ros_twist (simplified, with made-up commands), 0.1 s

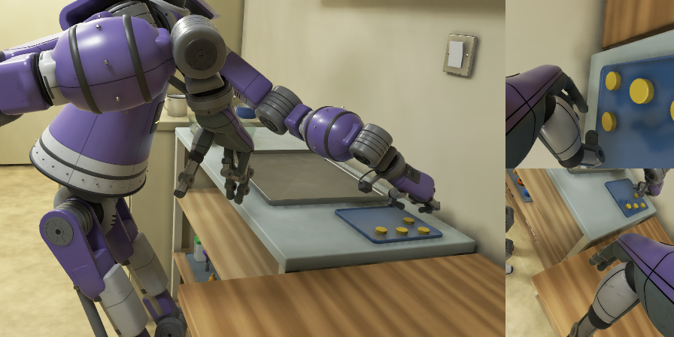R 236 -382 178, -15 -21 -97, 56 79 -26, 96, tips 15 -12 123, 23 106 124, 6 106 125, -10 40 66. L 632 35 34, 11 61 -79, -98 19 0, 16, tips 17 -25 106, 17 -69 108, 6 -43 74, -10 -40 66. Base. Camera 360 -1107 441, -8 95 -29, 99 11 7

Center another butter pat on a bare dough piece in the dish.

right_twist: {linear: {x: 0.000, y: 0.000, z: 0.000}, angular: {x: 0.00, y: 0.00, z: 0.00}}
right_gripper: {position: 0.096}
right_thumb: {thumb_x: 0.000, thumb_y: 0.000, thumb_z: 0.000}
right_index: {index_x: 0.000, index_y: 0.000, index_z: 0.000}
right_middle: {middle_x: 0.000, middle_y: 0.000, middle_z: 0.000}
right_ring: {ring_x: 0.000, ring_y: 0.000, ring_z: 0.000}
left_twist: {linear: {x: 0.002, y: 0.001, z: -0.022}, angular: {x: 0.00, y: 0.00, z: 0.00}}
left_gripper: {position: 0.019}
left_thumb: {thumb_x: 0.000, thumb_y: 0.029, thumb_z: 0.000}
left_index: {index_x: 0.004, index_y: -0.032, index_z: 0.001}
left_middle: {middle_x: 0.000, middle_y: 0.000, middle_z: 0.000}
left_ring: {ring_x: 0.000, ring_y: 0.000, ring_z: 0.000}
cmd_vel: {linear: {x: 0.000, y: 0.000}, angular: {z: 0.00}}
